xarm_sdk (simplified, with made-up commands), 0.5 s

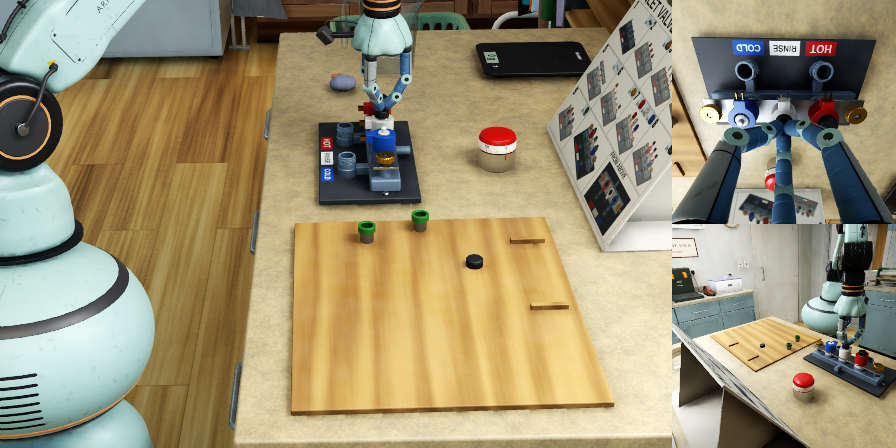R 364 -494 977, 1 -1 -100, 88 -48 1, 1, tips 0 -9 146, 8 5 147, -7 4 147. Base. Camera -1283 -414 1697, 87 0 -50, -1 -100 -2
arm.set_servo_cartesian([364.3, -494.3, 976.6, 179.5, 0.1, 61.1])
arm.set_gripper_position(8)
arm.move_thumb(0.0, -9.0, 146.4)
arm.move_index(7.9, 4.5, 146.8)
arm.move_middle(-6.9, 3.7, 147.3)
base.move(0.0, 0.0, 0.0)

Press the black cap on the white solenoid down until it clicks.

arm.set_servo_cartesian([364.3, -494.5, 960.8, 179.5, 0.1, 61.2])
arm.set_gripper_position(1)
arm.move_thumb(0.0, 3.4, 140.7)
arm.move_index(-8.0, -4.8, 137.8)
arm.move_middle(9.4, -5.5, 137.4)
base.move(-0.1, -0.1, 0.0)
